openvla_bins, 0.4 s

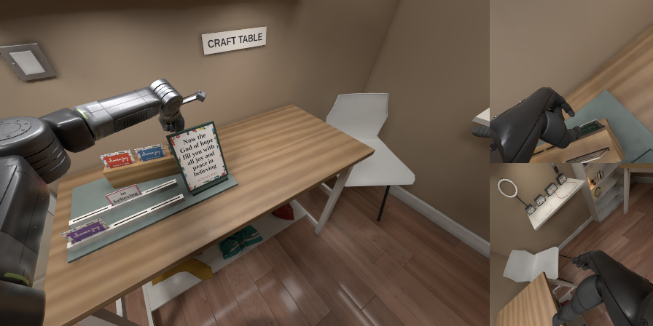R 399 -21 290, -5 -24 97, 90 41 15, 96, tips 15 -12 123, 21 106 124, 4 106 125, -13 107 122, -28 104 102. L -238 -99 735, 5 75 66, 44 57 -69, 10, tips 15 -28 124, 15 -64 125, 7 -43 70, -10 -40 62, -21 -39 57. Base. Camera 538, -2 -74 -67

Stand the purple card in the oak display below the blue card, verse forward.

128 128 128 128 128 128 255 128 128 128 128 128 128 128 128 128 128 128 128 128 128 128 107 119 78 132 131 118 26 128 128 128 128 128 128 128 128 129 128 127 129 128 128 129 128 128 128
